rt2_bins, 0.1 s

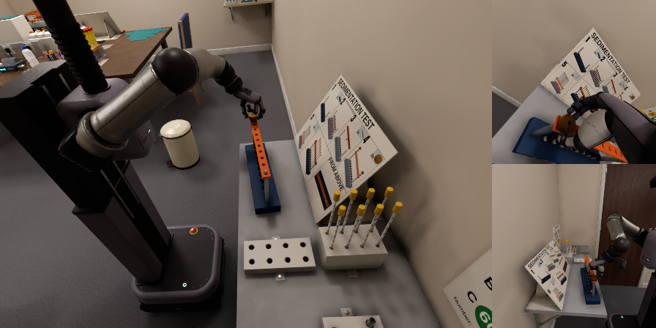R 458 140 974, 0 0 -100, 97 -25 0, 32, tips 11 17 105, 21 62 106, 5 60 105, -8 34 52. Base. Camera 470 -620 1437, -6 74 -67, 100 -1 -9

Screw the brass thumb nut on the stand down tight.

0 128 127 128 128 128 162 170 129 132 128 127 124 128 128 124 129 128 128 130 128 128 128
